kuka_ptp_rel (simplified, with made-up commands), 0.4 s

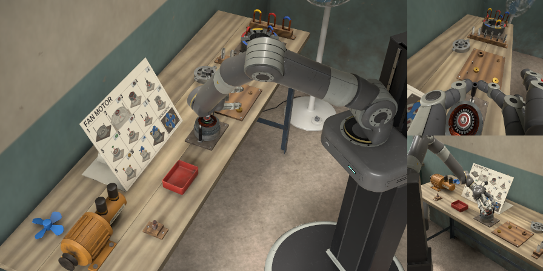R joints 13 55 -36 106 140 -42 53, 315 -531 153, -48 -67 -57, -83 56 4, 7, tips 0 -17 176, 30 98 175, 0 13 178, -30 95 176. Torso joints 828. Base. Camera 1038 910 1442, -31 -66 -68, -90 43 -1

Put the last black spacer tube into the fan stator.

PTP_REL {A1 0.11, A2 0.66, A3 0.08, A4 -0.24, A5 -0.10, A6 0.33, A7 0.30}
GRIP(0.0)
